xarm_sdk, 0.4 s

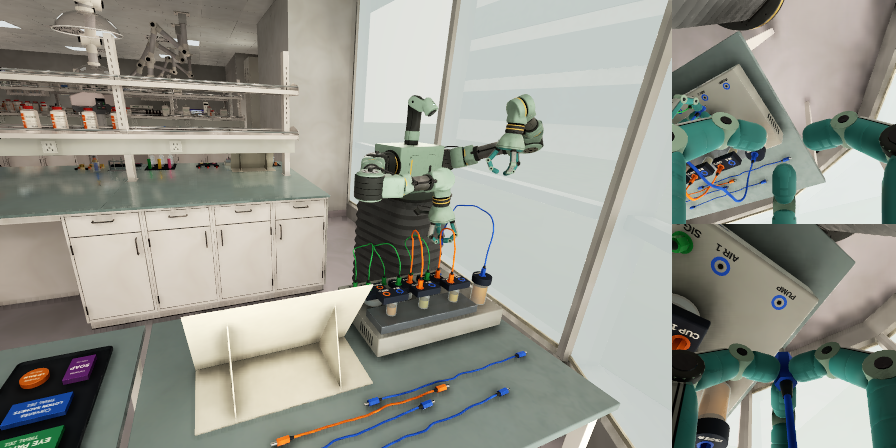R 376 -154 207, 5 17 -98, 12 98 18, 8, tips 0 -12 132, 11 6 132, -10 5 131. L 424 81 451, -1 -9 -100, 17 98 -9, 29, tips 0 23 133, 20 -11 133, -20 -11 133. Base. Camera 1081 -1126 658, -77 54 -33, 56 83 4
right.set_servo_cartesian([375.8, -154.1, 206.7, 169.7, 1.4, 172.7])
right.set_gripper_position(47)
right.move_thumb(0.0, -12.1, 131.9)
right.move_index(11.0, 6.3, 131.9)
right.move_middle(-9.8, 5.3, 131.1)
left.set_servo_cartesian([424.5, 81.4, 451.0, -175.0, 0.2, 170.0])
left.set_gripper_position(176)
left.move_thumb(0.0, 23.3, 132.9)
left.move_index(19.5, -11.0, 132.8)
left.move_middle(-19.6, -11.0, 132.5)
base.move(0.0, 0.0, 0.0)

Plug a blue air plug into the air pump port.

right.set_servo_cartesian([374.3, -150.4, 121.1, 172.6, 1.5, 172.7])
right.set_gripper_position(0)
right.move_thumb(0.0, 2.7, 119.2)
right.move_index(-10.9, -5.0, 112.0)
right.move_middle(8.3, -2.9, 117.9)
left.set_servo_cartesian([424.5, 81.6, 450.9, -175.1, 0.1, 170.1])
left.set_gripper_position(175)
left.move_thumb(0.0, 23.2, 133.0)
left.move_index(19.8, -11.1, 132.9)
left.move_middle(-19.6, -11.1, 132.6)
base.move(-0.1, 0.1, 0.0)
